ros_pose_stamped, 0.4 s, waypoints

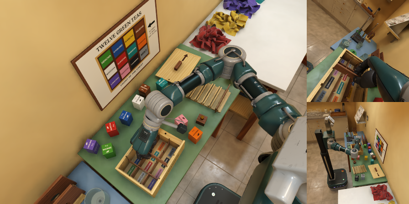R 434 32 125, 2 1 -100, 3 100 1, 0, tips 15 40 125, 24 55 126, 7 56 126, -10 42 61, -21 40 55. Base. Camera 220 189 887, 36 -39 -85, -82 -57 -9
pose: {position: {x: 0.4344, y: 0.0325, z: 0.1254}, orientation: {x: 0.016, y: 1.000, z: 0.003, w: 0.008}}
gripper: {position: 0.0005}
thumb: {thumb_x: 0.0153, thumb_y: 0.0398, thumb_z: 0.1249}
index: {index_x: 0.0243, index_y: 0.0547, index_z: 0.1258}
middle: {middle_x: 0.0066, middle_y: 0.0559, middle_z: 0.1256}
ring: {ring_x: -0.0096, ring_y: 0.0415, ring_z: 0.0608}
little: {little_x: -0.0215, little_y: 0.0405, little_z: 0.0547}
base: {forward: 0.0000, left: 0.0000, turn_left: 0.000}

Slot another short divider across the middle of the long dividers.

pose: {position: {x: 0.4343, y: 0.0330, z: 0.1122}, orientation: {x: 0.016, y: 1.000, z: 0.003, w: 0.008}}
gripper: {position: 0.0002}
thumb: {thumb_x: 0.0164, thumb_y: 0.0458, thumb_z: 0.1231}
index: {index_x: 0.0235, index_y: 0.0519, index_z: 0.1248}
middle: {middle_x: 0.0062, middle_y: 0.0535, middle_z: 0.1242}
ring: {ring_x: -0.0097, ring_y: 0.0417, ring_z: 0.0607}
little: {little_x: -0.0212, little_y: 0.0405, little_z: 0.0545}
base: {forward: -0.0001, left: -0.0002, turn_left: 0.000}
